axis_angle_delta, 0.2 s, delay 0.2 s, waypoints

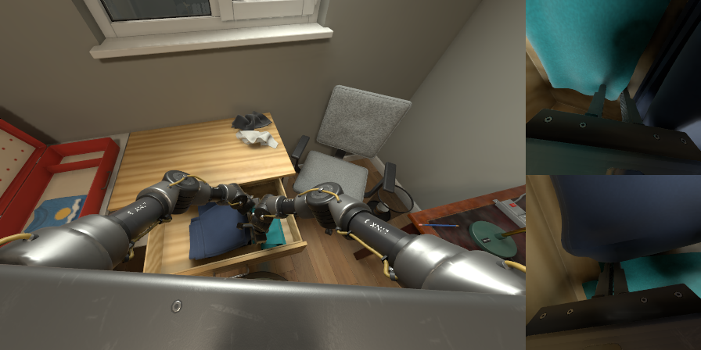R 372 53 17, -6 16 -98, 96 29 -1, 4. L 537 84 20, 40 -8 -91, -21 96 -17, 26. Base. Head 3 54. Camera 121 4 892, 58 3 -81, 5 -100 0

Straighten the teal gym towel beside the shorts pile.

right position: 0.1 -0.1 -0.3; rotation: -0.18 -0.37 -0.91 0.3; gripper: 0.0
left position: 0.1 -0.3 0.2; rotation: -0.80 0.03 -0.60 0.7; gripper: 0.9
head: -0.1 0.1
